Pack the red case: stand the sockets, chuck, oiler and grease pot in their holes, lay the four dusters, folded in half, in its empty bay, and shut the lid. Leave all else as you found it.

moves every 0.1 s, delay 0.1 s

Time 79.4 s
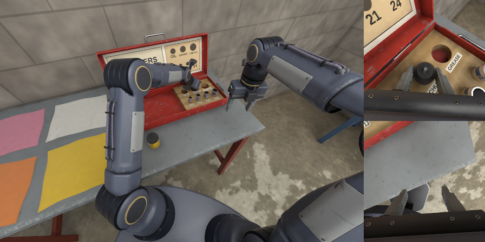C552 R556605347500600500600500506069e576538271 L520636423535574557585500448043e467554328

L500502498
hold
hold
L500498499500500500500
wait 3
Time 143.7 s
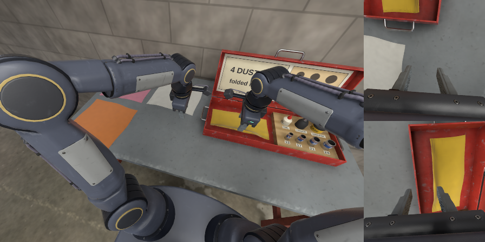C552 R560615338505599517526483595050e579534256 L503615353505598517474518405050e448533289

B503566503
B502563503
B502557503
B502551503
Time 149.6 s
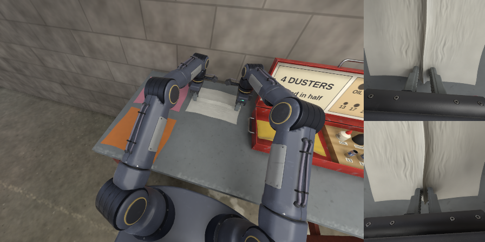C552 R577647387500600500534500594012e575572310 L521647408500600500466500406021e485576339

R500501499500500500495 L499501499500500500490
L499501499500500500494
L499501499500500500495
hold
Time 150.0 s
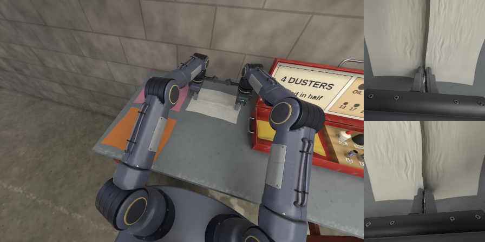C552 R577647387500600500534500594003e575572310 L521647408500600500466500406003e485576339

L499502499
hold
hold
R500502499 L499501499
hold
R500501499
hold
L499502499
hold
L499501499
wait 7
L499502499
hold
R500502499 L499501499
hold
R500501499
hold
hold
hold
hold
hold
L499502499
hold
L499501499
hold
R500502499
hold
hold
R500491498500501501500 L499491498
R500481497 L499481497
R500474496 L499473497500501499500
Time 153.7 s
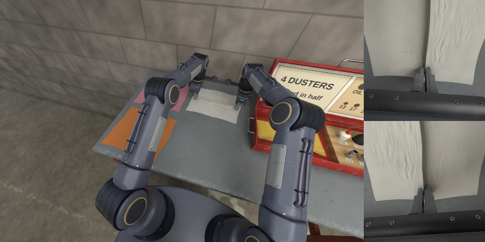C552 R577646387500600500534500594003e575572310 L521646408500600500466500406003e485576339

R499473496 L498473496
R499473496501500500500 L498473495501500500500
R499473495502500499500 L498473494502499500500
R499473494502499499500 L497473493502499499500
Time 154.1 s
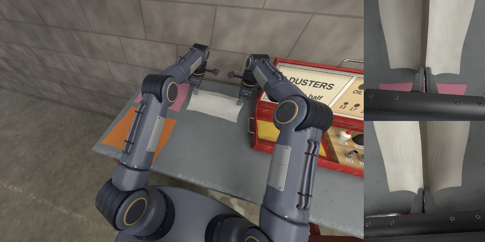C552 R577635386499600500535500594003e575568307 L520635406500600500465500406003e484571336

R499473493503499499500 L497473492503499499500
R499473492503499499500 L497473491504499499500
R499472490504499498500 L497472488504499499500
R498471486505499498500 L496471484504499499500
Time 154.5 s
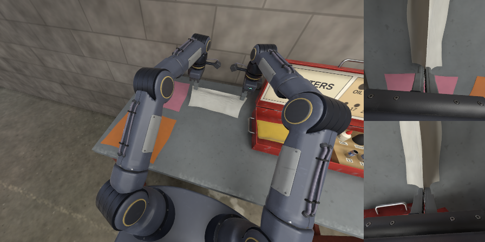C552 R576623383501600505533495594003e575560302 L520623403502600505467505406003e481562331

R497469481505499498500 L496469479505499499500
R497470478505499498500 L495470475506499498500
R497474476505499498500 L495474475505499498500
R497480478505499498500 L496480476504499499500
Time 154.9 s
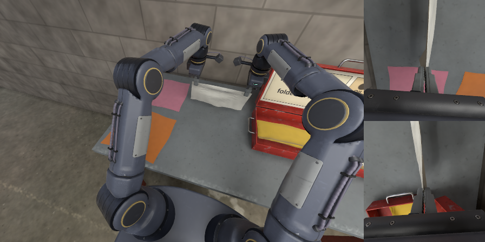C552 R575610376503599512532487594003e576549290 L518610395504599512469513406003e474550321

R498486481504499499500 L497486479504499499500
R498489482503499499500 L497489480504499499500
R498491482502499499500 L496491481503499499500
R498493483502499499500 L497493482502499499500
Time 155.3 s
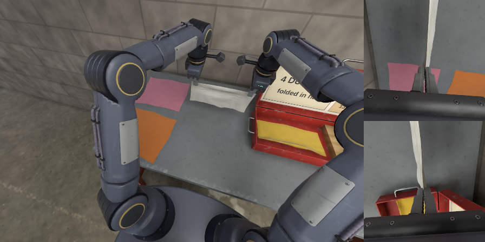C552 R574604369505598518530481593003e577542278 L517604387506598518470519407003e468541311

R498495485502500499500 L498495484502499499500
R499497491 L498498491
R500499496 L498499496
hold
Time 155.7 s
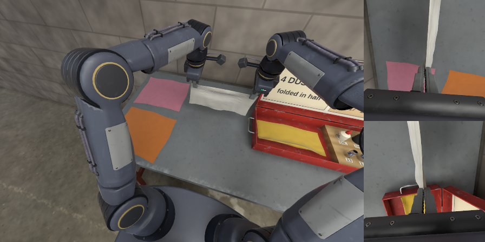C552 R574601362506597521529478593003e578539272 L516601380507597522472523407003e464538305

hold
R500499499
hold
hold
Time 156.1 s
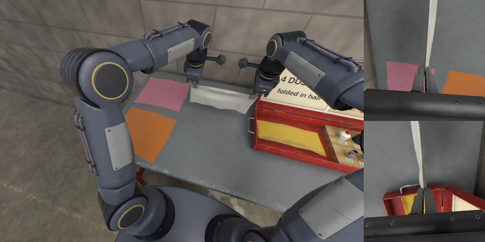C552 R574601362506598521529478593003e578539272 L516601380507597521472523407003e464538305

B500497500
B500490500
L501499499 B500480499
B499469499
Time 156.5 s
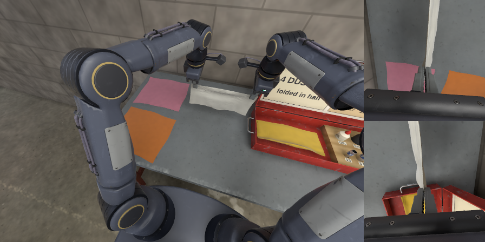C552 R574601362506598521529478593003e579539271 L516602380507597521472523407003e464538305

B499460499
B499452499
B499445498
B499439498
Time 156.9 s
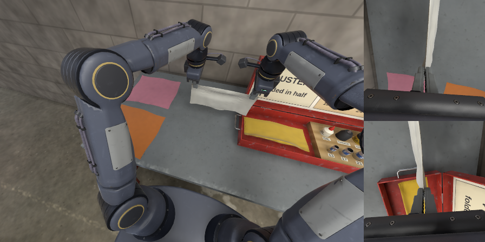C552 R574601362506598521529478593003e578539272 L516601380507597521472523407003e464538305

B499435498
B499434498
B498434498
B498436498
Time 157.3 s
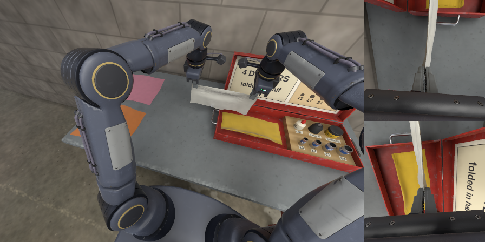C552 R574602362506598521529478593003e578539272 L516601380507597521472523407003e464538305

B499439498
B499443498
B499451498
B499459499
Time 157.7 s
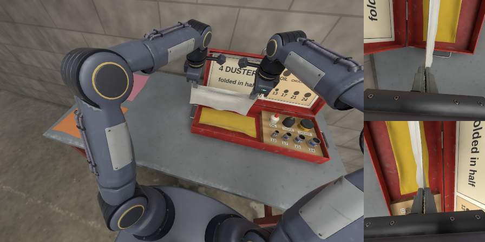C552 R573602362506598521529478593003e577539272 L516601380507597521472523407003e463538305

B500469499
B500480499
B500490499
hold
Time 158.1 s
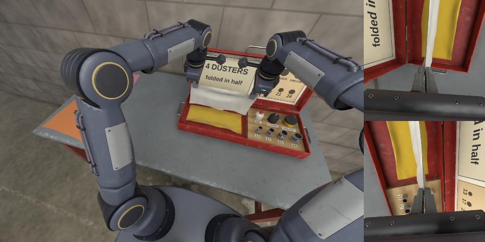C552 R573602362506598521529478593003e577539272 L516601380507597521472523407003e463538305

hold
hold
hold
hold
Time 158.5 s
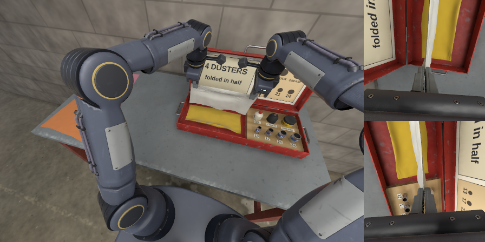C552 R574601362506598521529478593003e578539272 L516601380507597521472523407003e464538305

hold
hold
hold
R500501509502499499500 L500501508501499500500
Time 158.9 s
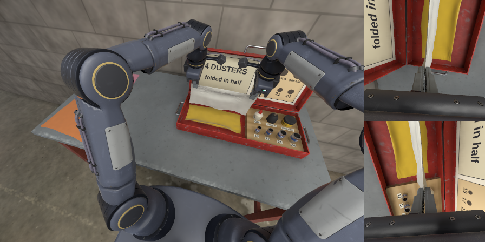C552 R574602362506598521529478593003e578539272 L516601380507597521472523407003e464538305

R501504518503498499500 L501504516503499500500
R502506521503498499500 L502506518504499500500
R502506519503499499500 L502506517504499499500
R502506515503500499500 L502506514503499499500
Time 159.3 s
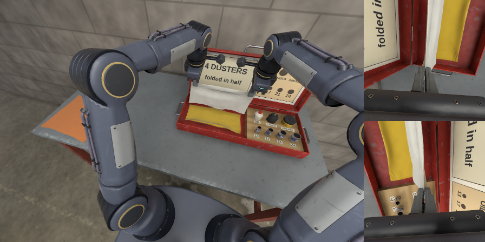C552 R574603369507597524527475593003e577541276 L517603385507597525473526407003e466540308

R502507513503500499500 L502507513503500499500
R503508512503500499500 L502508511503500499500
R503508510503500499500 L502508509502500499500
R503509508503500499500 L502509508502500499500
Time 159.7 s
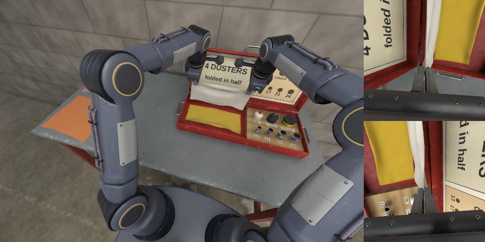C552 R575607375508596528526471592003e577543280 L518607392508595529474530408003e468541311

R502510507503500499500 L502510508503500499500
R502511506 L502511506503500499500
R501511504502500499500 L501511504
R501507502 L501507502501500500500
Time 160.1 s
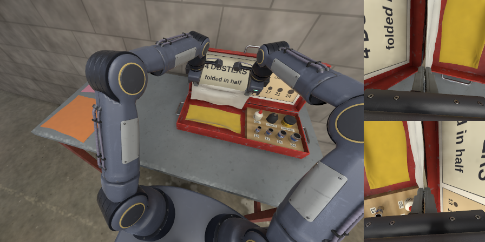C552 R576611379509594532526467591003e577544283 L519611395509594532474533409003e469543313

hold
hold
L499499499
hold
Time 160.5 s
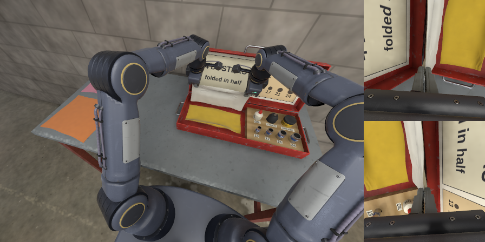C552 R577613380510594533526466590003e577544283 L519613396509594533474534410003e469543313

hold
hold
hold
hold
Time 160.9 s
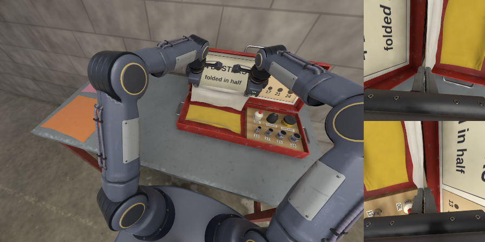C552 R577613380509594533526466590003e577544283 L519613396509594533474534410003e469543313

hold
hold
hold
R498503495501500500500 L498503496501499500500
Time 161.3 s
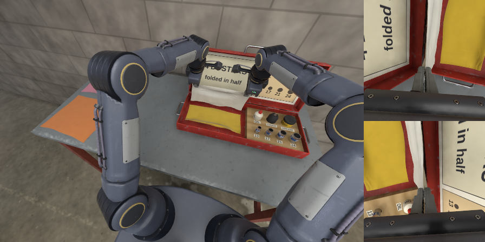C552 R577613380509594533526466590003e577544283 L519613396509594533474534410003e469543313

R497507492 L497507492
R497508490501500500500 L497507490502500499500
R497507490502500500500 L497507490
R497507490502500499500 L497507490502500500500
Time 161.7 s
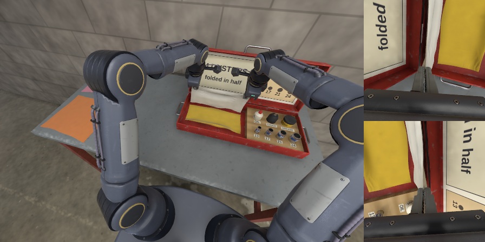C552 R576616377509594534526465590003e577543281 L518616394510593534475536410003e468542311

R497507491502500499500 L497507491502500500500
R497506491 L497507491502500499500
R498507490502500499500 L498507491502500499500
R498507490503500499500 L498507490502500500500
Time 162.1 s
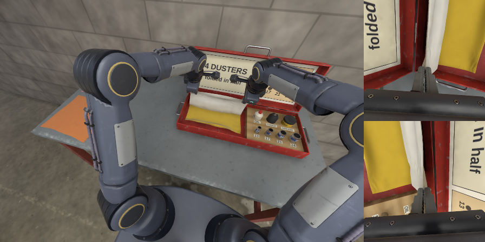C552 R574619373510593536526462589003e577541278 L517619390511592537475538411003e466540309

R497507490 L497507489502500500500
R496508489503500499500 L496508489503500499500
R496509488504500499500 L496509488504500499500
R496509487504500499500 L496509486504500499500
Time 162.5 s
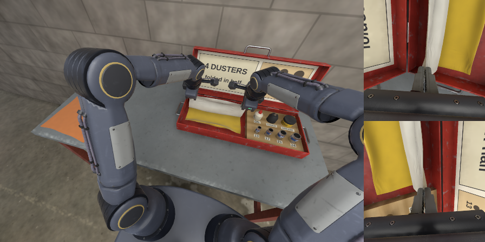C552 R573623369511591540525458587003e577539274 L516623386511591540475542413003e464538306

R496511486503500499500 L496511486503500499500
R496511486503500499500 L496511487503500499500
R497510486504500499500 L496510487504500499500
R496510486504500499500 L496510486504500499500
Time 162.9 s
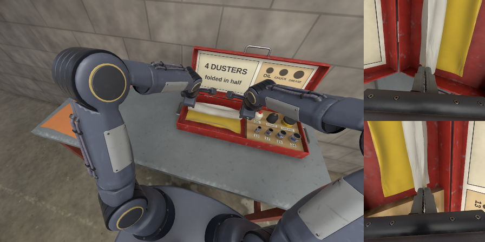C552 R572627365513589544524454585003e576537270 L515627381513589544476546414003e463536302

R496510487504500499500 L496510487504500499500
R496510488504500499500 L496510488504500499500
R496510488504500499500 L497510488504500499500
R497509488503500499500 L497509488504500499500
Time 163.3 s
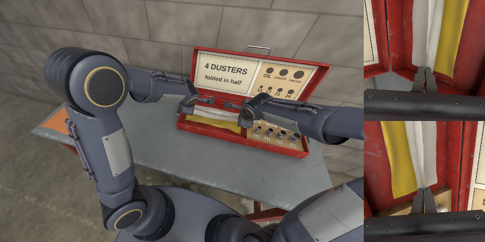C552 R570633359514585550524448582003e574536267 L513633375514585550477552418003e464535298

R497509489503500499500 L497509489503500499500
R497508491504500498500 L497508490503500499500
R497508491504500498500 L497508491504500499500
R498507491503500499500 L497507492503500499500
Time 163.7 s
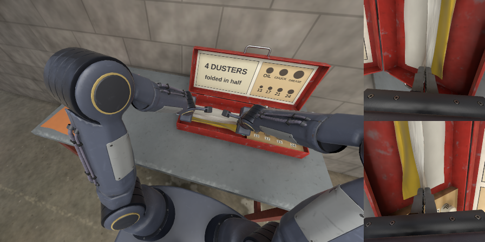C552 R569636355515583554523444580003e569534266 L512636371515583554478556420003e469534294

R498507491503500499500 L498507491503500499500
R498506493503500499500 L498506492503500499500
R498504494e471499502 L498505493503500500500
R498502495501500500500e479500501
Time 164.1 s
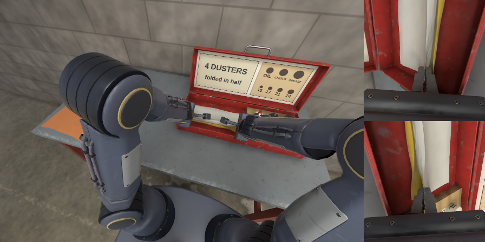C552 R568640351516579559522439576003e560533266 L511640367517579558478561424003e478534288

Re493500500
Re499501501
Re500501501
Re500500501 L499499499
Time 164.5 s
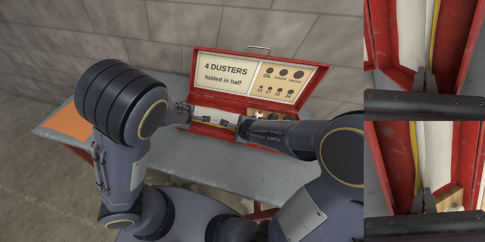C552 R568641350516579559522439576003e555533266 L511641367517579559478562424003e482534285

Re501500501
Re500501501
Re500501500
Re500501500
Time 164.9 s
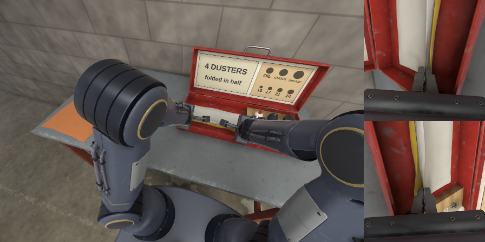C552 R568641350516579559522439576003e555533266 L510641366517579559478562424003e482534285

Re500500501
Re500500501
Re500500501
Re500501501
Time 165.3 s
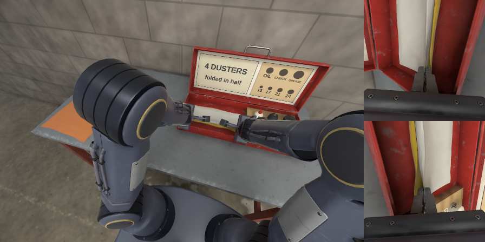C552 R568641350516579559522439576003e555533266 L510641367517579559478562424003e482534285

Re500501500
Re500501500
R500499499500500500513 L500499499500500500513
hold
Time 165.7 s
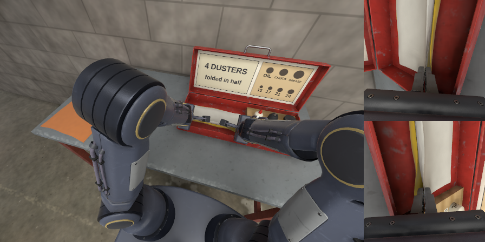C552 R568641350516579559522439576003e555533266 L510641366517579559478562424003e482534285

hold
hold
hold
hold
R498494494501500500500 L498494494500500499500
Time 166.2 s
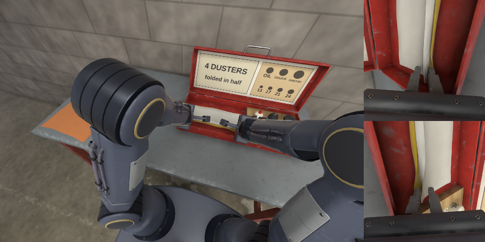C552 R568640350516579559522439576016e555533266 L511641366516579559478562424016e482534285

R497489489 L496489489
R496485487 L495485486
R496485487500501500506 L496485487500500500506
R495484488497501500500 L496484488498500501500
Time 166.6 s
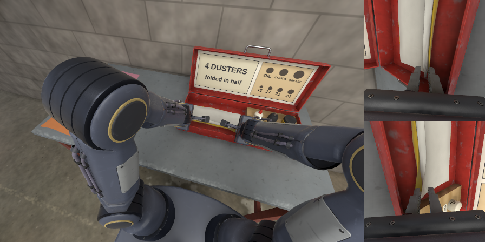C552 R567637346516578560521438575016e560532260 L509637363517579559479562424016e475532282

R495481488494500501516 L495481488495499502516
R494479488491500502500 L493479489490499503500
R493479488487500504524 L492478488487500504508
R491481488485500505500 L491481487485501504500
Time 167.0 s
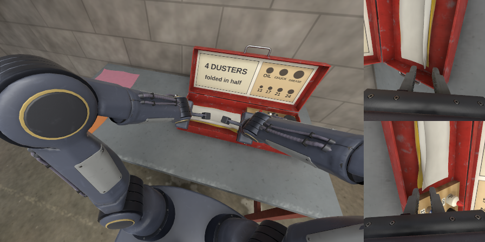C552 R565629341516583553523444580028e571531251 L507629358514583553478555420032e456530283

R490484487485500505505 L491484486485501504505
R489488486486500504500 L490488486486500504500
R488491486487500504503 L489491486487500504503
R487493486487500504500 L488493486487500504500
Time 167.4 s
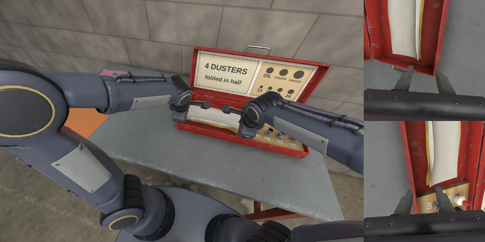C552 R561622336510594533526465590045e575532249 L503622352510594533475535410045e448531283

R486494486487500504500 L486493486487500504500
R485495485487500504500 L485495486487500504500
R485496486487499503500 L485497486488500503500
R491498491492500502500 L491498491492500502500
